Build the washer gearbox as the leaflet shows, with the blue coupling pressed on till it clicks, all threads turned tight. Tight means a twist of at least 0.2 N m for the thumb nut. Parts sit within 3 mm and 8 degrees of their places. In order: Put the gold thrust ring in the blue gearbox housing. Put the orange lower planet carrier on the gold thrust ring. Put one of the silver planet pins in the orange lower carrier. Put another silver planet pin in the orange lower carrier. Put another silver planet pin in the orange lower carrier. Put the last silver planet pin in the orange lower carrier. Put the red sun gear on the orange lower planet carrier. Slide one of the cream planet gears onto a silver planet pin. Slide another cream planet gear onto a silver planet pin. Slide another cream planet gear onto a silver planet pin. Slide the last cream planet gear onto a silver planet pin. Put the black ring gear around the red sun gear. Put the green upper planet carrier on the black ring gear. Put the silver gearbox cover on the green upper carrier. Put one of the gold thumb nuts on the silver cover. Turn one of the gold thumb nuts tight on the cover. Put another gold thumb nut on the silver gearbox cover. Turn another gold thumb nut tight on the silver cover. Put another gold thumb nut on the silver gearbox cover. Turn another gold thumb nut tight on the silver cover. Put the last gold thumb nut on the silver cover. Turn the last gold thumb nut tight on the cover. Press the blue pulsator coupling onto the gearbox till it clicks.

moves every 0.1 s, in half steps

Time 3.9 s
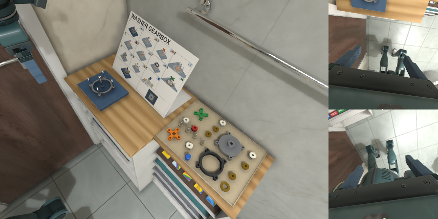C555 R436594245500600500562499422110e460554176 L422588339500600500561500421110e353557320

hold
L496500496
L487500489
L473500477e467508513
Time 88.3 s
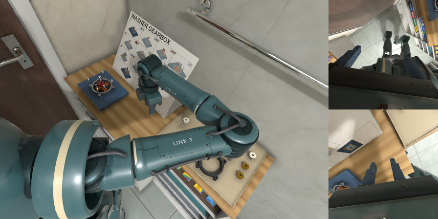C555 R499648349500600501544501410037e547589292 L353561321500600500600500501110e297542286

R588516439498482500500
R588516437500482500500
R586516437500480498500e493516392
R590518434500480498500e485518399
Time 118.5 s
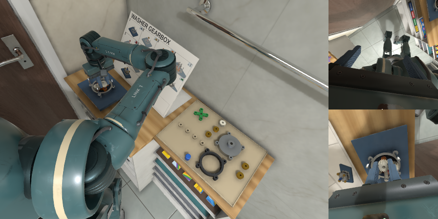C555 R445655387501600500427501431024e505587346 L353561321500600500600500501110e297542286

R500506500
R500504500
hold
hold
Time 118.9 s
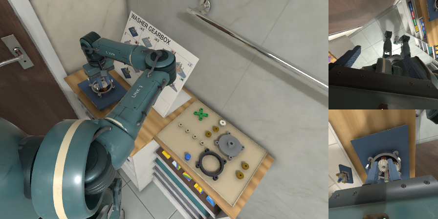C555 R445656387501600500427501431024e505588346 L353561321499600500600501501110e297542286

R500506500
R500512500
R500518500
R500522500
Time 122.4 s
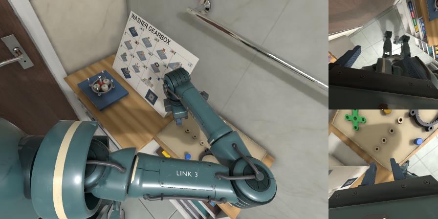C555 R528646339516599504522500402037e549592270 L353561321500600500600500501110e297542286

R607512489501462494500e491514435
R611512501501462494500e491510457
R610510511501462494500
R609512521503462494500
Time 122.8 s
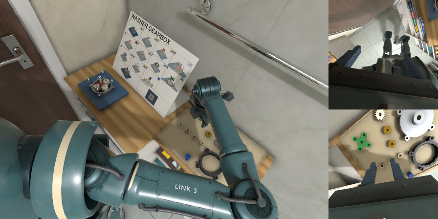C555 R551649340518598510548500412037e547594260 L353561321500600500600500501110e297541286

R606512529504464496500
R602512536504464496500
R596514538504466496500e505500530
R582524534504472496500
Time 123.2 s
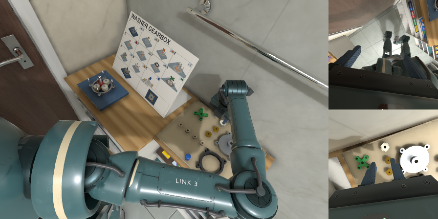C555 R573652346517597516568500427037e548593263 L353561321500600500600500501110e297542286

R559532526504480496500
R532532515502488498500
R513526509
R502514504
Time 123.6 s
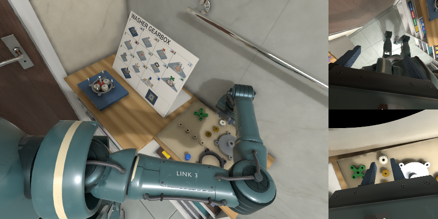C555 R579658349517597518573500432037e549592268 L353561321499600500600501501110e297542286

hold
hold
hold
R498506500
R498514500500498498500
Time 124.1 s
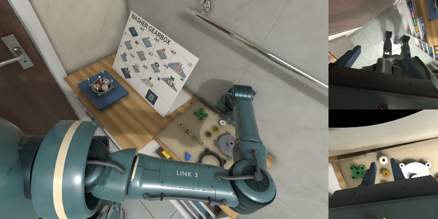C555 R579659349517597518573500432037e549592268 L353561321499600500600501501110e297542286

R500524500
R500532502
R500534500500498500500
R500528500
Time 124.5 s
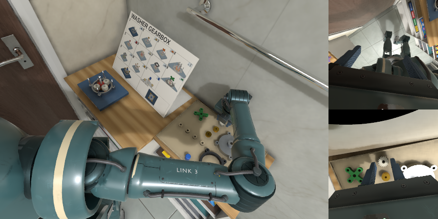C555 R579665349517597518574499433037e549592270 L353561321499600500600501501110e297542286

R500520500
R500512500
hold
R500502500
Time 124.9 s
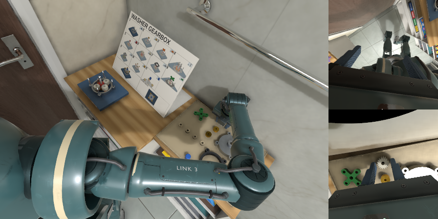C555 R579668349517597518575499434037e549592270 L353561321499600500600501501110e297542286

R500500500502500500477
hold
hold
hold
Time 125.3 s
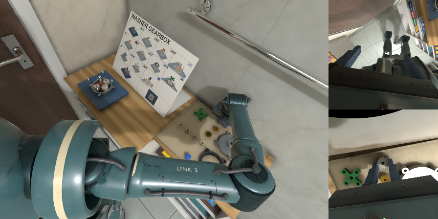C555 R579668349517597519575500433025e549592270 L353561321499600500600501501110e297542286

hold
hold
R500490500
R500478500
R500458500
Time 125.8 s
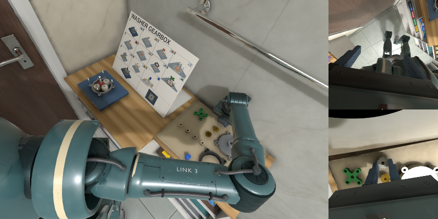C555 R579666349517597519575500434025e549592269 L353561321499600500600501501110e297542286

R498444498498502500500
R485438493498506500500
R469442489500510500500e495510472
R442456480500518500500
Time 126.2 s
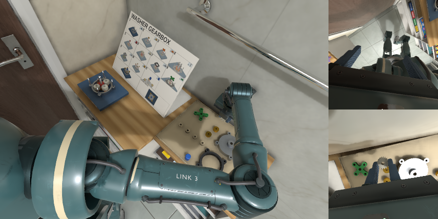C555 R575653348518597518572499431025e548593265 L353561321499600500600501501110e297542286

R418474470500524500500
R402484468498530500500
R397488473498532502500
R394488483498534502500e500504504
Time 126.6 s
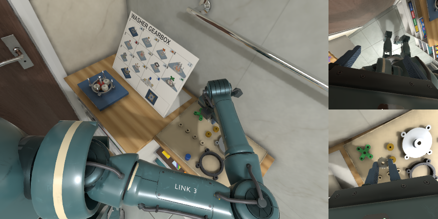C555 R559649342522596515559499419025e547593259 L353561321499600500600501501110e297542286

R393490491500534502500
R392490503500534500500
R391490515498534500500
R392490529498534502500
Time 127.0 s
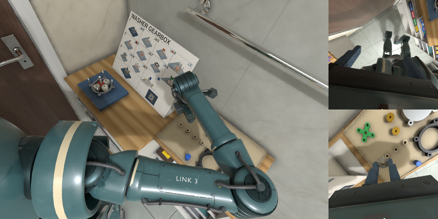C555 R533646342525596508534499406025e549592268 L353561321499600500600501501110e297542286

R397490537500534502500
R402492544500534502500
R405492550500532500500
R405492556500532500500e471472624
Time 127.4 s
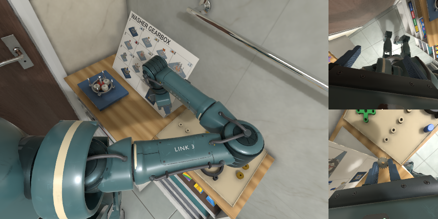C555 R512644351526597502510499401025e547588293 L353561321499600500600501501110e297542286

R407492556502532502500e460472617
R407490558502532502500e447476614
R407492556500532502500e442484604
R407492556500532500500e434488599
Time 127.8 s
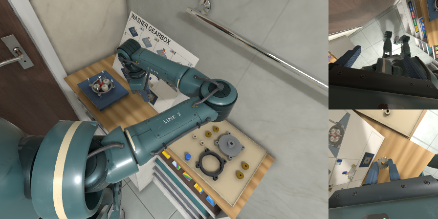C555 R492642363525597496487500401025e536583318 L353561321499600500600501501110e297542286

R407492554502530500500e429490590
R405490554502530502500e426490580
R405490556500532502500
R407492556500532500500
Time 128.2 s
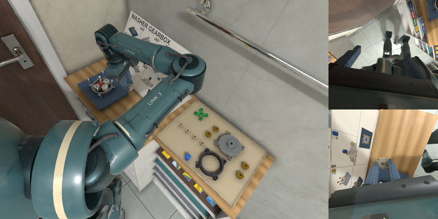C555 R473641375524597491464500407025e520581336 L353561321499600500600501501110e297542286

R407494556502530500500
R407496556502530502500
R405496556500530502500
R405498556500530500500
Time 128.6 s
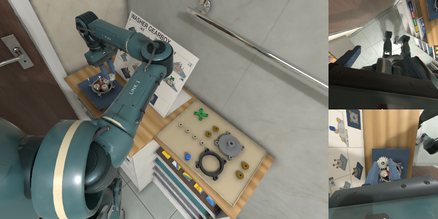C555 R453640387521597485444500417025e500581348 L353561321499600500600501501110e297542286

R409502554502530500500
R422514546502526500500
R441528536502520502500
R468546521
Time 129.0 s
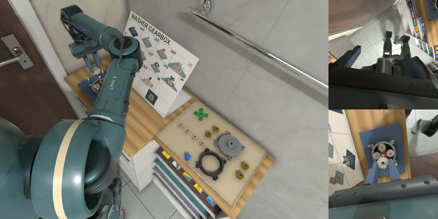C555 R436642396518597482429500430025e479584353 L353561321499600500600501501110e297542286

R491556509502504500500
R500550502
R500532502
hold
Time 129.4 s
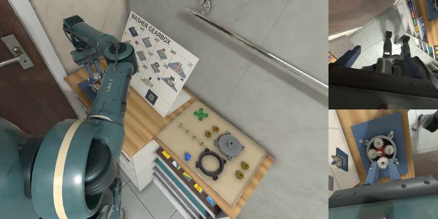C555 R434652397517597482428500431025e476589353 L353561321499600500600501501110e297542286

R502504500
hold
hold
hold
R500500502
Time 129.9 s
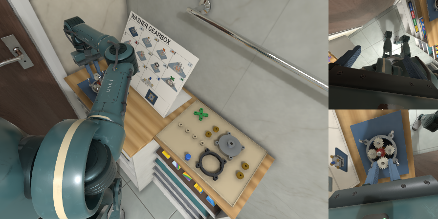C555 R434653397517597482428500431025e477590353 L353561321500600500600500501110e297542286

R502502502500498498500
R502502502
R502506502
R500508502
